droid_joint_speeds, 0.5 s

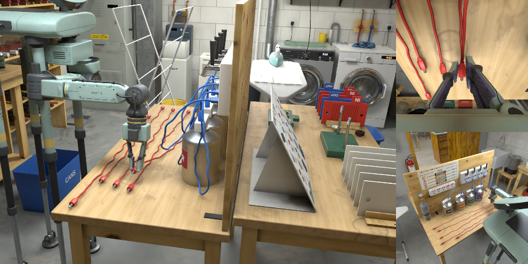R joints 94 101 -89 96 92 -90 92, 600 -412 865, 0 -15 -99, 100 1 0, 15. Torso joints 614. Base. Camera 1012 -1553 1458, -16 92 -36, 98 18 3

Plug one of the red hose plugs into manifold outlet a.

[-0.03, 0.13, 0.21, -0.12, 0.22, -0.19, -0.18, 1.00, 0.001, 0.000, 0.000, 0.000]
